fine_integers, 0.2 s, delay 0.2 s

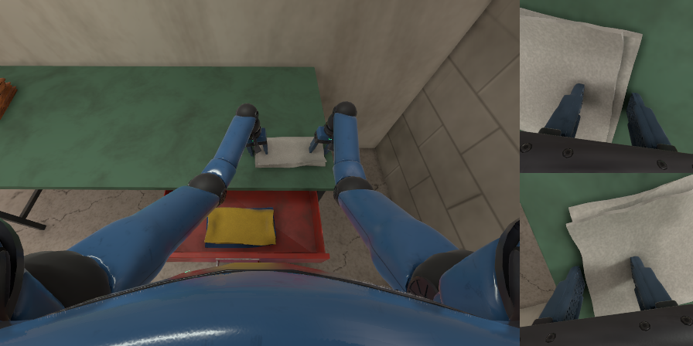R 641 -258 838, 0 17 -99, 0 99 17, 58. L 632 4 838, 0 -18 -98, -3 98 -18, 54. Base. Head 0 60. Camera 96 0 1586, 50 0 -87, 0 -100 0
64096,-25793,83840,49,31276,2604,5828,63246,370,83845,-475,31266,-2798,5397,0,0,0,-9,10508

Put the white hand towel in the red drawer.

64119,-25167,83816,53,31223,3085,4846,63279,-103,83746,-501,31216,-3259,3744,-1,12,2,-14,10507
